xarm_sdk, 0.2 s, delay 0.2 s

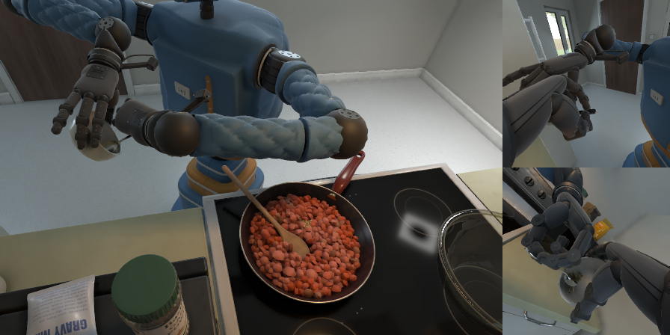R 513 53 214, 48 13 -87, 71 53 47, 96, tips 11 -14 120, 29 110 121, 6 107 127, -22 144 97. L 431 101 205, -44 -37 -82, -21 93 -30, 0, tips 17 -36 108, 24 -51 109, 6 -44 68, -13 -41 61. Camera 772 538 644, -61 -31 -73, -52 85 8
right.set_servo_cartesian([513.3, 52.9, 214.4, 151.4, 9.3, 121.7])
right.set_gripper_position(850)
right.move_thumb(11.1, -13.9, 120.1)
right.move_index(29.5, 109.6, 121.0)
right.move_middle(5.6, 106.8, 127.4)
right.move_ring(-21.8, 143.9, 96.8)
left.set_servo_cartesian([431.3, 100.9, 204.9, -159.5, -29.4, -177.4])
left.set_gripper_position(0)
left.move_thumb(16.7, -35.9, 107.6)
left.move_index(24.3, -51.2, 108.8)
left.move_middle(5.6, -43.7, 68.5)
left.move_ring(-13.3, -41.4, 61.3)

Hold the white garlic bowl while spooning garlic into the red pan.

right.set_servo_cartesian([513.1, 52.8, 215.1, 151.4, 9.3, 121.7])
right.set_gripper_position(805)
right.move_thumb(11.8, 3.4, 124.9)
right.move_index(28.0, 98.0, 125.0)
right.move_middle(5.6, 94.0, 128.4)
right.move_ring(-21.6, 144.0, 96.7)
left.set_servo_cartesian([434.1, 105.4, 201.4, -166.9, -23.1, -175.9])
left.set_gripper_position(5)
left.move_thumb(18.1, -39.5, 105.1)
left.move_index(24.3, -48.3, 107.4)
left.move_middle(5.6, -43.7, 68.2)
left.move_ring(-13.3, -41.4, 61.4)
